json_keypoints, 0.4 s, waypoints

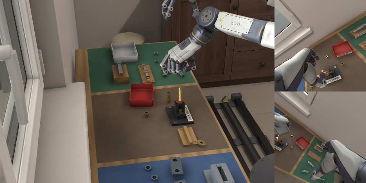R 559 -132 293, 0 0 -100, 100 0 0, 96, tips 15 -12 123, 21 106 124, 4 106 125, -13 107 122, -28 104 102. L 618 83 170, -1 -8 -100, -100 -9 2, 31, tips 16 -15 109, 15 -79 111, 6 -44 74, -10 -41 66, -21 -39 59. Camera 910 1275 867, -10 -84 -53, -99 14 -3
{"right": {"points": [558.9, -132.2, 413.0, 500.9, -132.0, 293.0, 616.9, -132.0, 293.0], "thumb": [14.9, -12.0, 123.1], "index": [21.1, 105.6, 124.2], "middle": [3.9, 106.3, 125.3], "ring": [-12.6, 106.7, 121.6], "little": [-28.1, 104.4, 102.2]}, "left": {"points": [619.6, 92.9, 289.5, 592.9, 80.8, 170.3, 644.0, 85.2, 169.5], "thumb": [15.5, -15.2, 109.1], "index": [15.5, -79.2, 111.3], "middle": [5.9, -43.8, 74.4], "ring": [-9.6, -40.6, 66.1], "little": [-21.2, -38.9, 59.2]}}

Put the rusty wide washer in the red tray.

{"right": {"points": [559.5, -131.8, 412.6, 501.4, -131.6, 292.6, 617.4, -131.7, 292.6]}, "left": {"points": [623.6, 120.1, 232.5, 594.0, 109.3, 114.5, 638.3, 99.3, 113.1], "thumb": [15.7, -18.5, 108.0], "index": [15.8, -76.5, 108.5], "middle": [6.1, -43.8, 71.8], "ring": [-9.6, -40.4, 63.4], "little": [-21.3, -39.9, 58.0]}}
